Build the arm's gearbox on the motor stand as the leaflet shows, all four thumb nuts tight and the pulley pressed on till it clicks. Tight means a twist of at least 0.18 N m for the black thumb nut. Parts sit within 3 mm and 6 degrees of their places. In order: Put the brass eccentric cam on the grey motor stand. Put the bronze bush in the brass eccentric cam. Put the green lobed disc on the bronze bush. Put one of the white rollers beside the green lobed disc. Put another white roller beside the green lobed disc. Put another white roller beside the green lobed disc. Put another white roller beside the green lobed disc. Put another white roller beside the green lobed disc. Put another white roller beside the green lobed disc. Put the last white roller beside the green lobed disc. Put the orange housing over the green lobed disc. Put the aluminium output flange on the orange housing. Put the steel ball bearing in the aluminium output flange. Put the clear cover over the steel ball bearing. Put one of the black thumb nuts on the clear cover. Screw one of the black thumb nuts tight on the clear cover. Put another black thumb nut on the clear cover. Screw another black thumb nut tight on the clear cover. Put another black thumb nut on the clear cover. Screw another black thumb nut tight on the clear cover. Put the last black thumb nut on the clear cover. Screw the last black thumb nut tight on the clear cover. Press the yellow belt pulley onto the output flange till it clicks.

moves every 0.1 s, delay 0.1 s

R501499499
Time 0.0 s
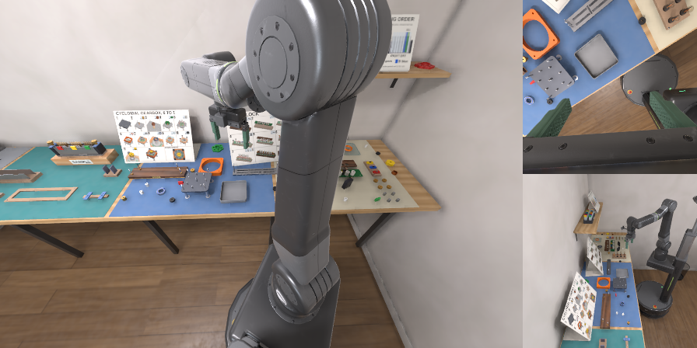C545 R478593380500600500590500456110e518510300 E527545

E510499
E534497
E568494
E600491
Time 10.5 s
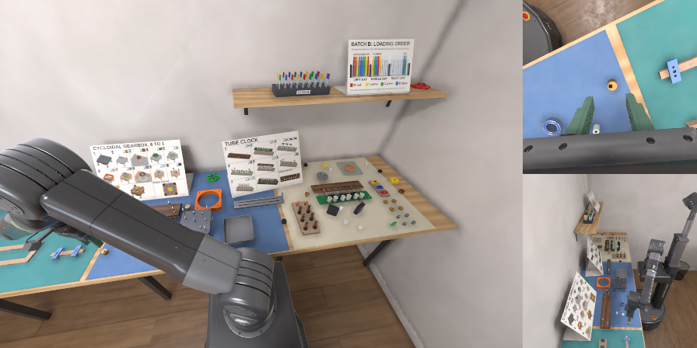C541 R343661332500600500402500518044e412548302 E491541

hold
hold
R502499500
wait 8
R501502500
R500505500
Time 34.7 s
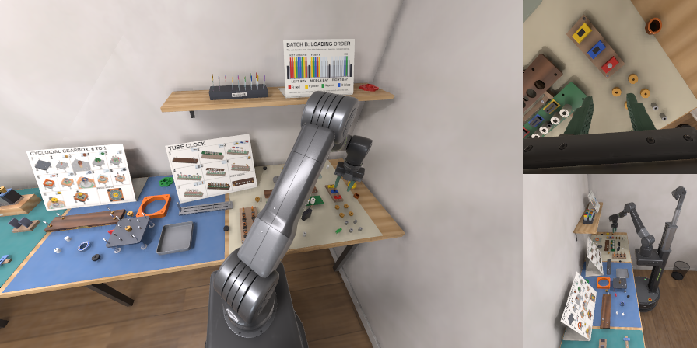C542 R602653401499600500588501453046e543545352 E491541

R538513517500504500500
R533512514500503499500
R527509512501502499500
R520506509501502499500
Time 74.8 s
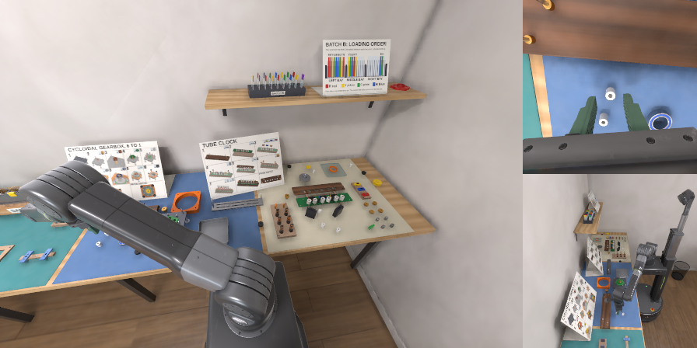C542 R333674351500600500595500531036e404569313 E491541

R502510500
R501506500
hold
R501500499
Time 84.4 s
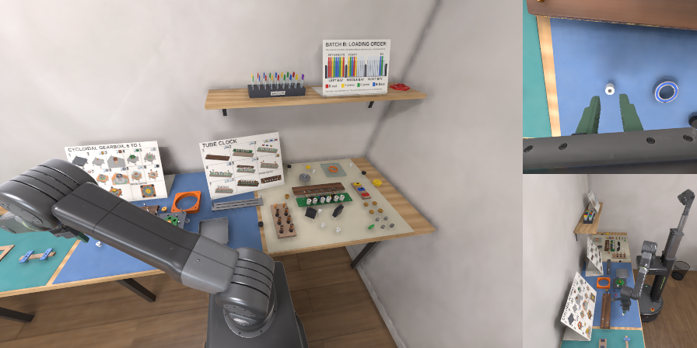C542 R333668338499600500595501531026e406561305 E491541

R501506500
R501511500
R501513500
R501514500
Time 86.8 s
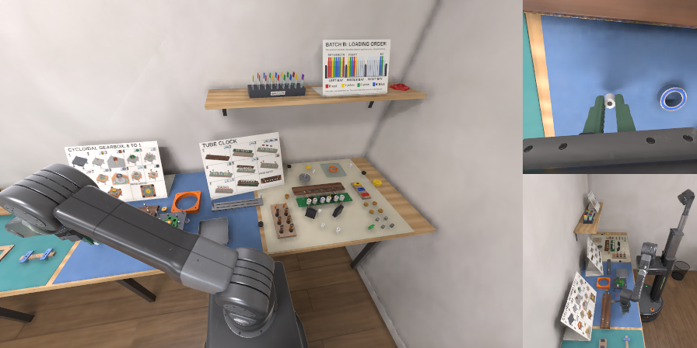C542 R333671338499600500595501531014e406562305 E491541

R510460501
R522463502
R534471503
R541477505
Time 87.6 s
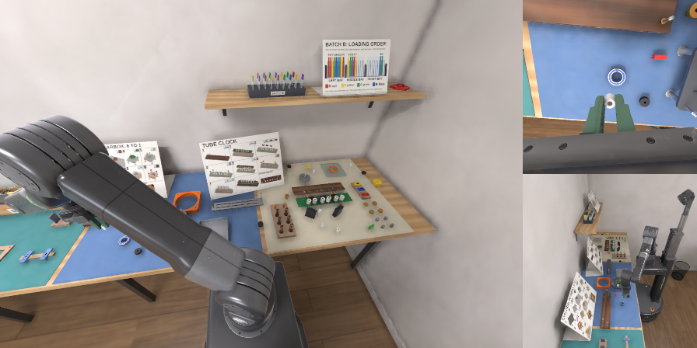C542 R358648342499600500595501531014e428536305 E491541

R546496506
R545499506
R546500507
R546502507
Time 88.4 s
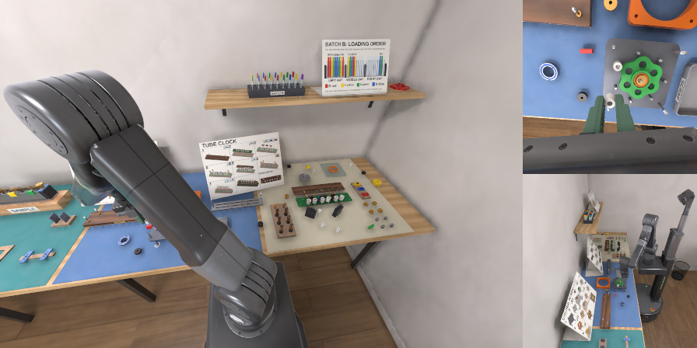C542 R394651348499600499595501531014e443526308 E491541

R502516500501500500500
R501508500
hold
hold
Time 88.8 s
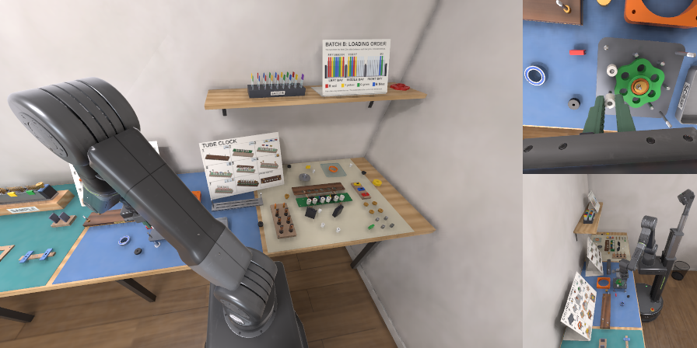C542 R395657348499600500595501531014e441527309 E491541

hold
R501500499
R501500498
hold
R501499499
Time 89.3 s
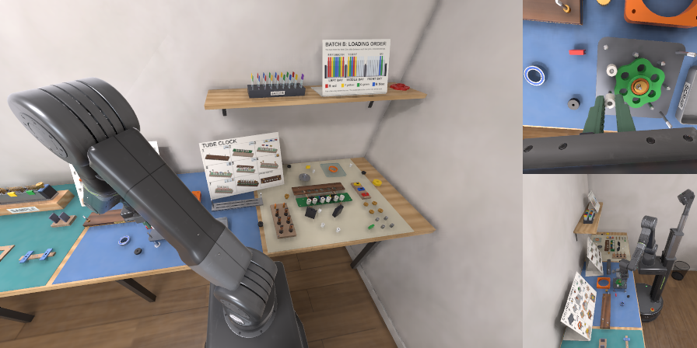C542 R395658347499600500595501531014e441527309 E491541

R501500499
R501502499
R501503500
R501503500
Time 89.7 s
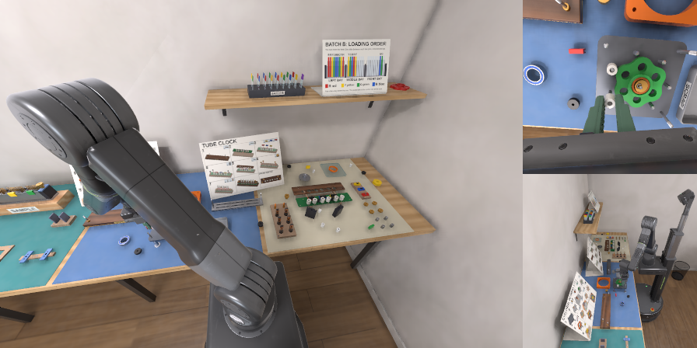C542 R395658347499600500595501531014e440528309 E491541

R501502500
R501502499
R501502499
R501503499
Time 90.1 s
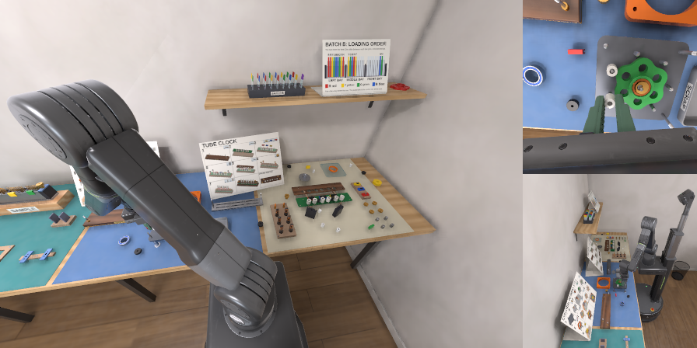C542 R395660347499600501595501531014e439528310 E491541

R501503499
R501503499
R501503499
R501503499
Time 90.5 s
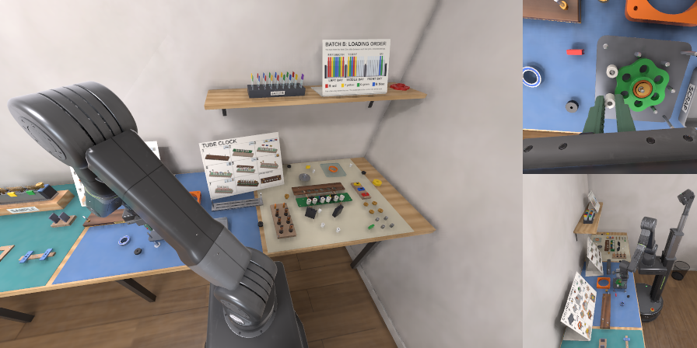C542 R395661347499600501595501531014e438529310 E491541

R501503499
R501503499
R500503499
R500503499
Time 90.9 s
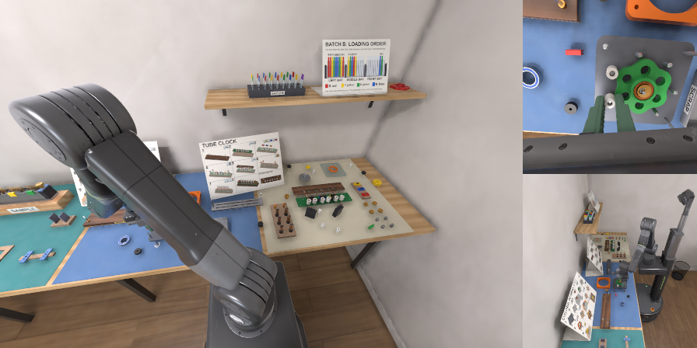C542 R388663351499600501595500531014e431530314 E491541

R501502499
hold
hold
R501499500
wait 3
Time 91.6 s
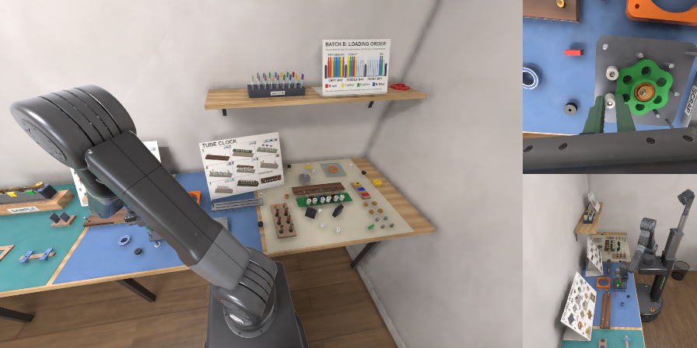C542 R395663347499600500595501531014e437530311 E491541

R501499499500500500515
R501499499500500500512
hold
hold
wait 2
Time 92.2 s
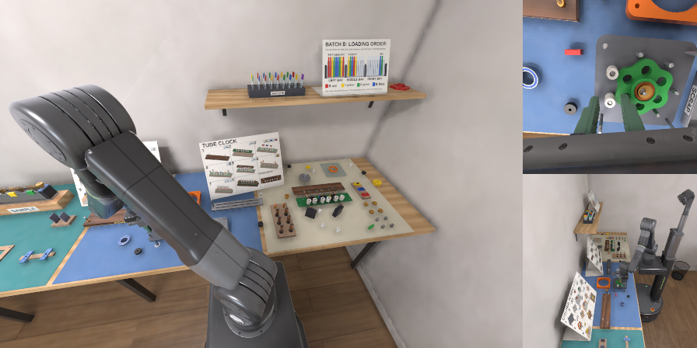C542 R395663347499600500595500531026e437530311 E491541

hold
hold
R500494500
R500487500
R501478499
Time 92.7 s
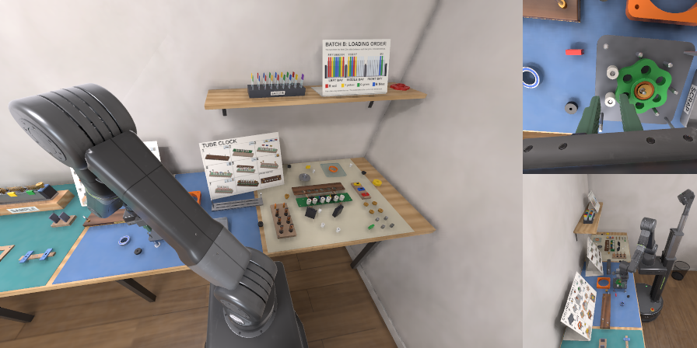C542 R394660347499600500595501531026e439529310 E491541

R504472499500501500500
R513468500
R524469502499502500500
R535479503499503500500
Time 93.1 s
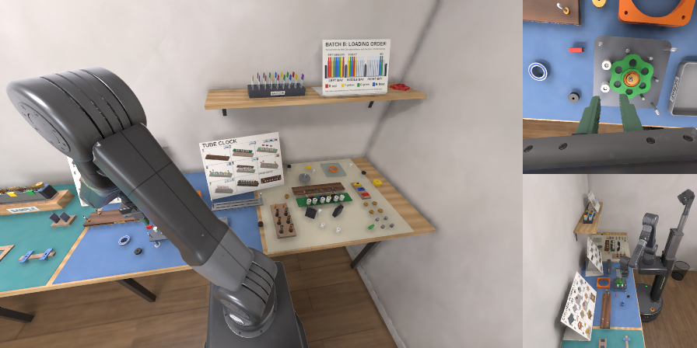C542 R400647348499600500596501529026e450522307 E491541

R543491504500503500500
R545498505500503500500
R546499506500504499500
R545500505500504499500
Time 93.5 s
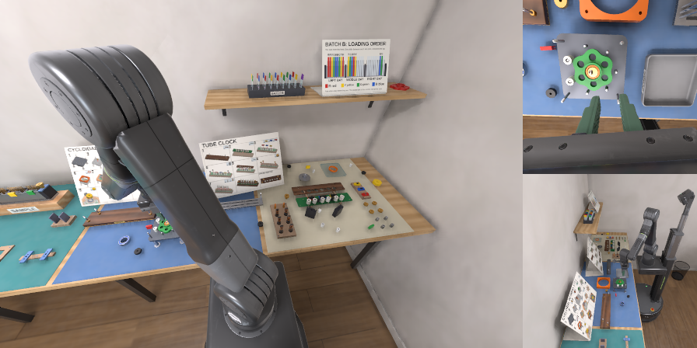C542 R419645350499600500597501524026e461517306 E491541

R546500504500503500500
R546500504500503500500
R546500505500504499500
R545500505501504499500
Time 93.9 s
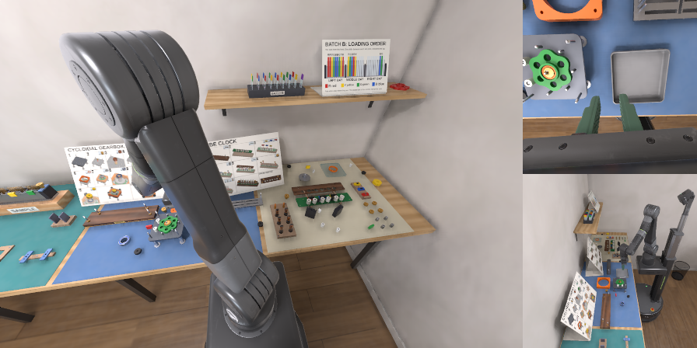C542 R438645352499600499598501519026e471514305 E491541

R545500505501503500500
R546500504500503500500
R547500504500504499500
R547501504500504499500
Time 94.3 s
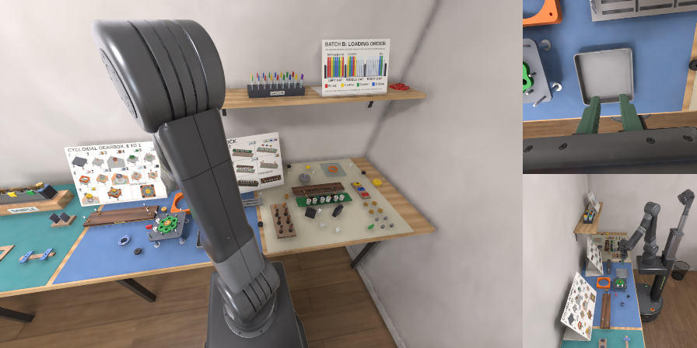C542 R458646354499600500599501514026e480512304 E491541

R547501505500503499500
R546501506500503499500
R546501506501504499500
R545501506501504499500
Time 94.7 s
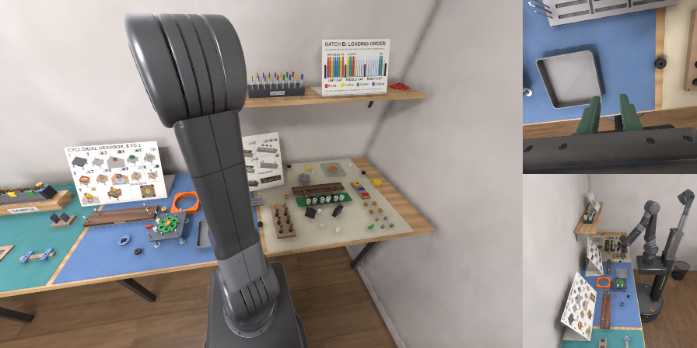C542 R479646356499600500600501508026e486511304 E491541

R544500506500503499500
R545500506500503500500
R546500505500504499500
R546500505500504499500
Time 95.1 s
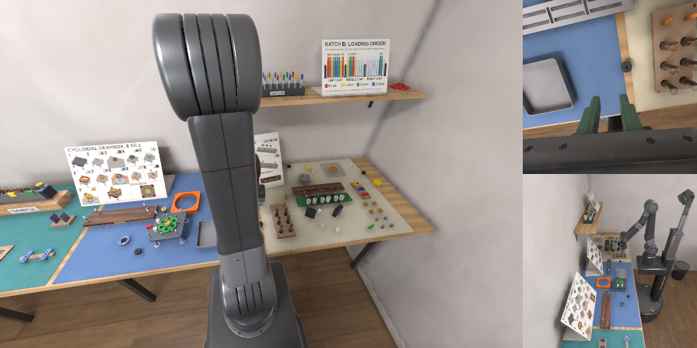C542 R496646358498600500600502504026e490511306 E491541

R545501505500503499500
R546502505500503499500
R546502504500504499500
R546500505500504499500
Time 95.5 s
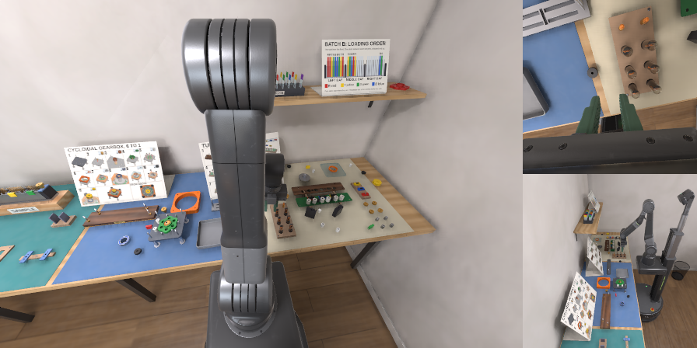C542 R518647360498600500600502497026e498512312 E491541

R546499506500503499500
R546499507500503499500
R545501506500504499500
R544502506500503499500
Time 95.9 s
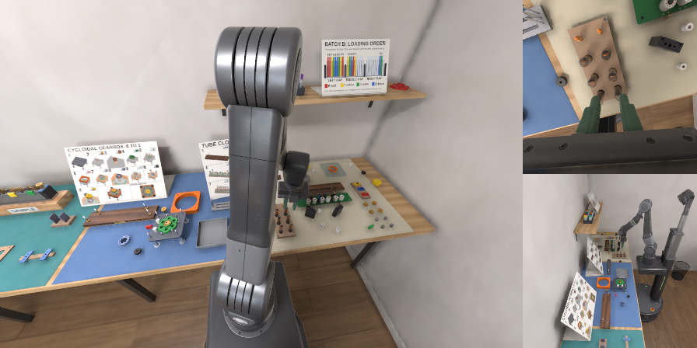C542 R538647363498600500600502492026e506514317 E491541

R544503505500503499500
R544507504500503499500
R544512502500502499500
R541519499500501499500
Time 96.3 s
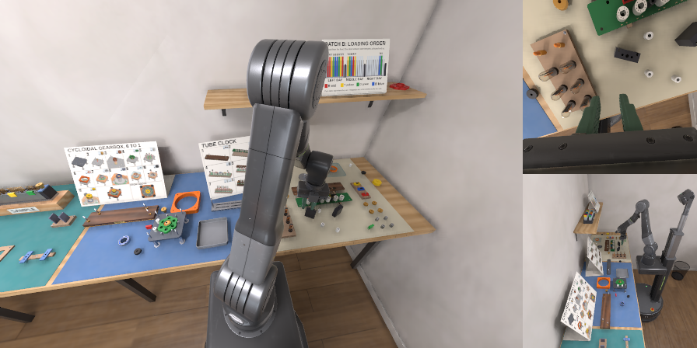C542 R558650364499600500599501488026e517519324 E491541

R536524496500501499500
R529525495
R523522496
R517516496
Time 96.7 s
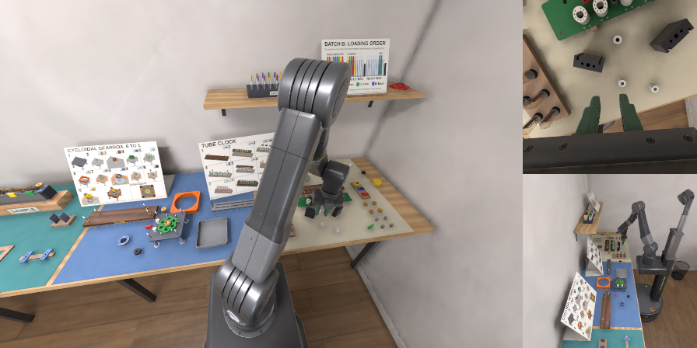C542 R571661363499600500599501487026e529526332 E491541

R512510497
R505504498
R501501499
hold
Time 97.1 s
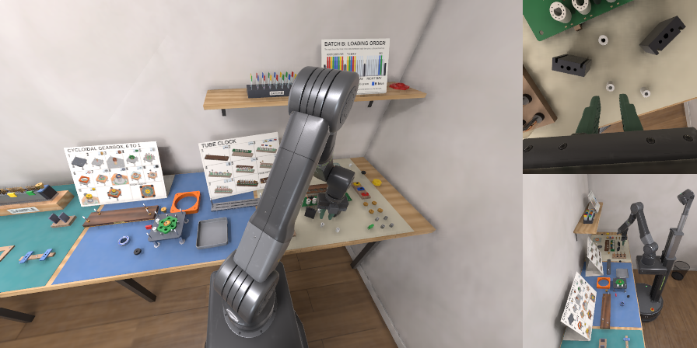C542 R575664362499600500599501487026e532528333 E491541

hold
hold
R498499499
R497499499
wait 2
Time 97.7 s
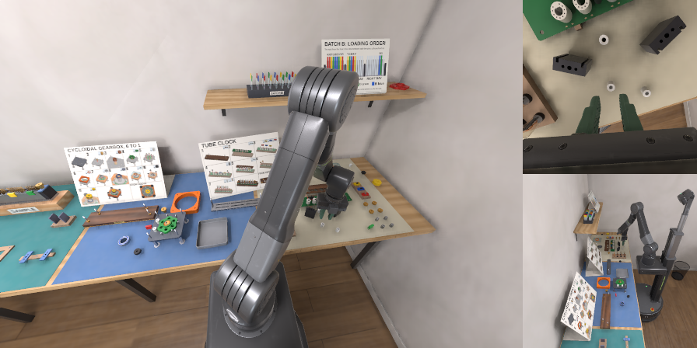C542 R574664362499600500599501487026e532528333 E491541

hold
R499502500
R500506500
R500510500
R500513500
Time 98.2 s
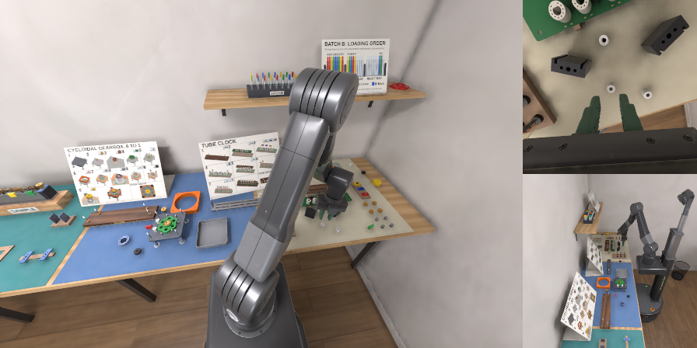C542 R574666362499600500599501487026e533529335 E491541

R500517500
R500519499
R500517499
R499514499
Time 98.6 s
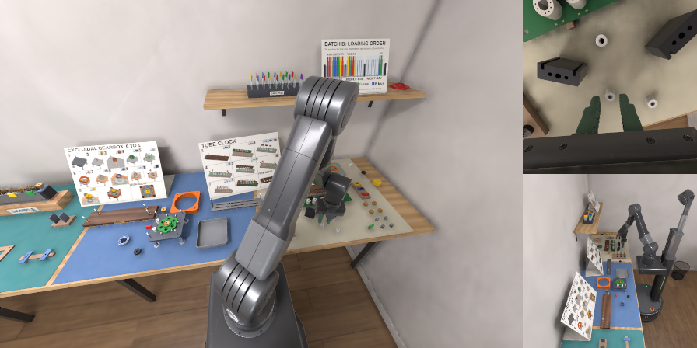C542 R575674362499600500599501487026e537534340 E491541

R499510499
R499507499
hold
hold
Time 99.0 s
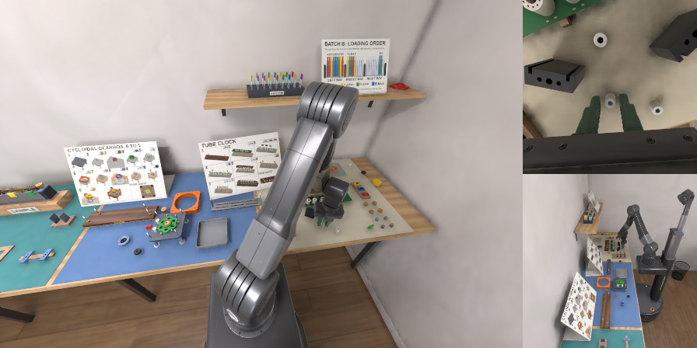C542 R575678362499600500599501487026e539536342 E491541

hold
R499499500500500500474
hold
hold
hold
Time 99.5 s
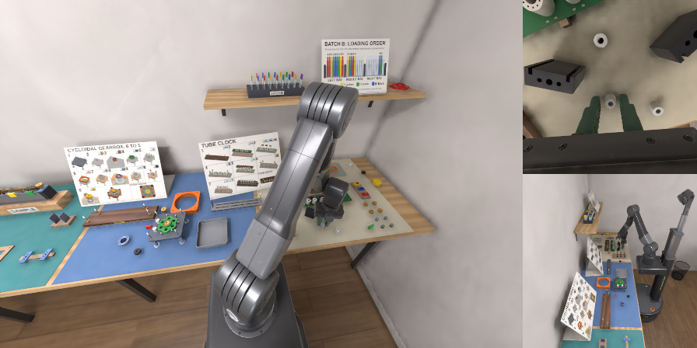C542 R575678362499600500599501487026e538536342 E491541

hold
hold
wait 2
R499493499
R499485500
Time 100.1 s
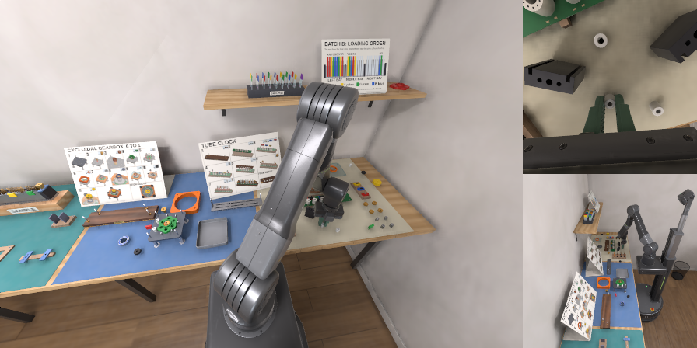C542 R575678362499600500599501487014e538535341 E491541

R499477500
R499470499
R498462498
R496456498
